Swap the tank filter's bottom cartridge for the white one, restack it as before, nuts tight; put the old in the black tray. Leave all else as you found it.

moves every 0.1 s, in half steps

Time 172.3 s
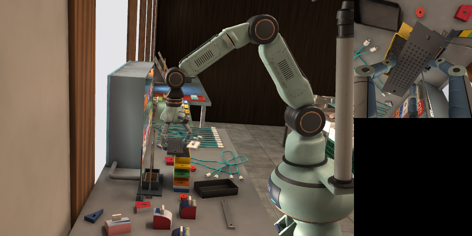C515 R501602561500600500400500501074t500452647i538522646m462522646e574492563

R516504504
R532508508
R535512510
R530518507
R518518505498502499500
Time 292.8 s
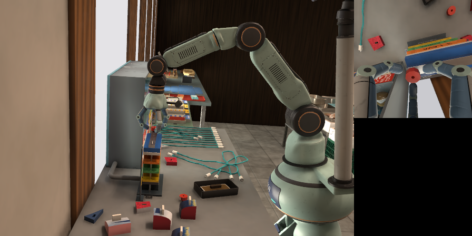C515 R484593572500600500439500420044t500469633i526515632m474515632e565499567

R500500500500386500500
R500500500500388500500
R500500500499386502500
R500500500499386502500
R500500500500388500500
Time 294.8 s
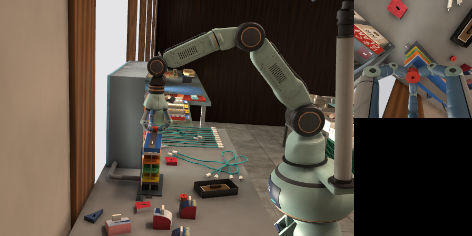C515 R484593572500600500515500401024t500479631i518510631m483510631e565499567

R500498500501614498500
R500498500500614500500
R502498501500614500500
R502498501501614498500
R502498501499612497500
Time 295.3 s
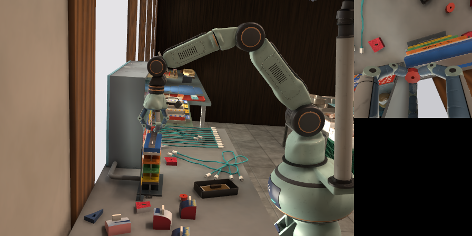C515 R484593572500600500420500440024t500479631i518510631m483510631e565499567

R502498501500614500500
R502498501500612500500
R502498501500614500500
R502498501501612498500
R500498500501612498500
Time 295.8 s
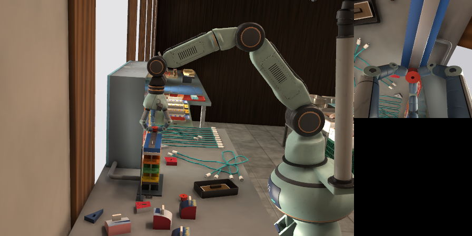C515 R484593572500600501409500541024t500479631i518509631m484510631e564499567

R500498500500614500500
R503498499500614500500
R501498498500614500500
R500498500500614500500
R500498500500612500500
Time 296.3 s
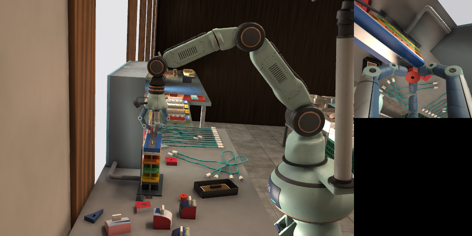C515 R484593572500600500494500600024t500479631i518509631m483510631e565499567

R501498498501612498500
R500498500501614498500
R500498500500614500500
R500498500500606500500t500506496i490494493m509494494
R500498500500566500500t500502499i496498498m503498498
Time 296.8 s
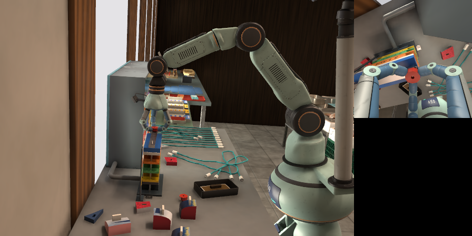C515 R484593572500600500580500559024t500479631i518509631m483510631e565499567

R500498500500524500500t500499500i501500500m499501500
Rt500497500i503502500m497502500
Rt500495500i504503500m496502500
Rt500491501i507505500m492504500
Rt500494501i506504501m493503501
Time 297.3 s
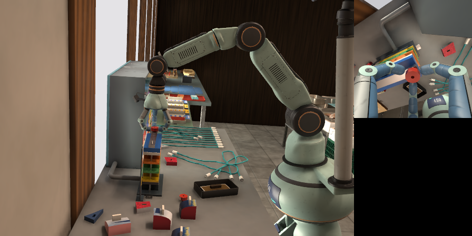C515 R484593572500600500583500556038t500472632i523513632m477513631e565499567

hold
Rm498501501
hold
hold
R500500500500452500500
R500500500500404500500
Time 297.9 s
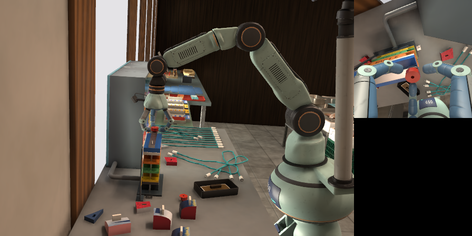C515 R484593572500600500566500575044t500470632i526515632m474515632e565499567

R500500500500390500500
R500500500499388502500
R500500500499386502500
R500500500500386500500
R498500499500388500500
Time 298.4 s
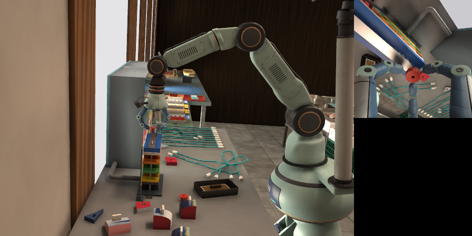C515 R484593572500600500467500594044t500470632i526515632m474515632e565499567

R500500500499388502500
R500500500499386502500
R500500500500388500500
R500500500500388500500
R500500500500386500500
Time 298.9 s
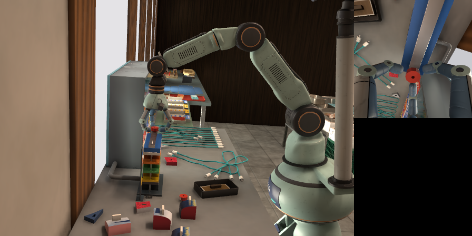C515 R484593572500600500401500516044t500470632i526515632m474515632e565499567

R500500500499386502500
R500500500499388502500
R500500500500388500500
R500500500500388500500
R500500500500386500500
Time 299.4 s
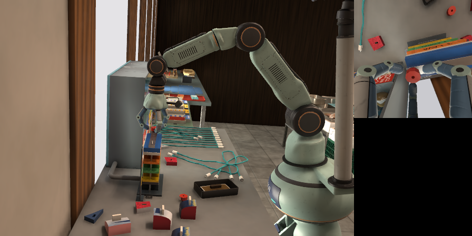C515 R484593572500600500439500421044t500470632i526515632m474515632e565499567

R500500500499386502500
R500500500499388502500
R500500500500388500500
R500500500500386500500
R500500500499386502500
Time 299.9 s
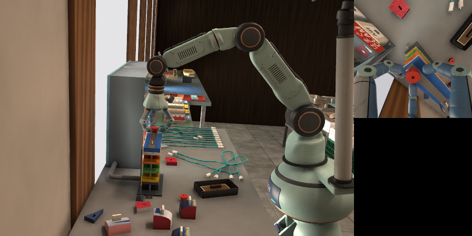C515 R484593572501600500541500409044t500470632i526515632m474515632e564499567

R500500500499386502500
R500500500499396502500t500507500i495497500m505497500
R500500500500434500500t500513500i490494500m510494500
Rt500512500i490494500m510494500
Rt500499499i499500499m501500499
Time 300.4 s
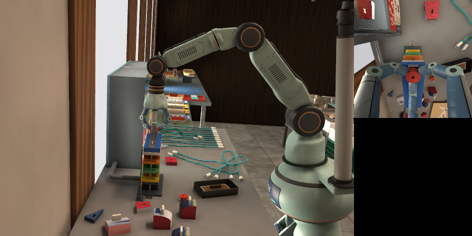C515 R484593572501600500586499449026t500480633i518510633m481510633e564499567

Rt500501497i496498496m505498496
Rt500506495i490494492m510494492
R500500500499508502500t500510494i486492490m514492490
R500498500500546500500
R500498500501590498500t500506496i489495493m510494493
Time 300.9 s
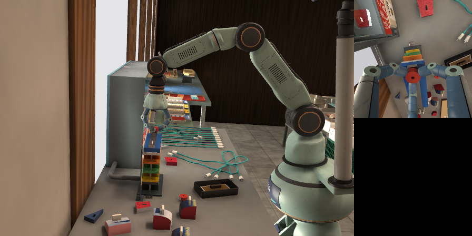C515 R484593572500600500571500430024t500480631i518509631m482510631e564499567

R500498500501610498500t500505497i491496495m509495495
R500498500500614500500t500506497i489495494m510494494
R500498500500614500500t500507496i488494492m512493492
R500498500501612498500t500508496i487494492
R500498500501612498500t500508495
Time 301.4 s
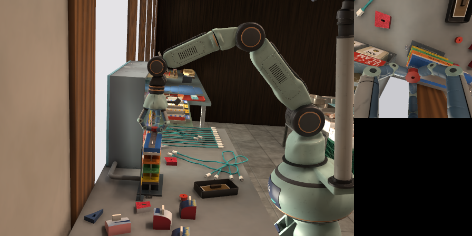C515 R484593572500600500473500404024t500480631i518509631m483510631e565499567

R500498500501612498500
R500498500500614500500
R500498500500614500500
R500498500501612498500
R500498500499614497500
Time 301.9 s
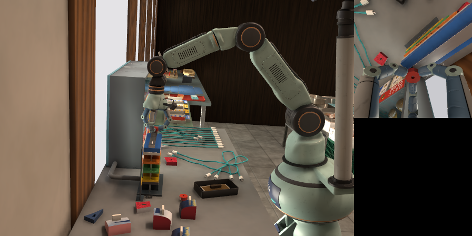C515 R484593572500600500402500479024t500480631i518509631m482510631e564499567

R500498500500614500500
R502498501500612500500
R502498501500614500500
R500498500501614498500
R500498500501614498500
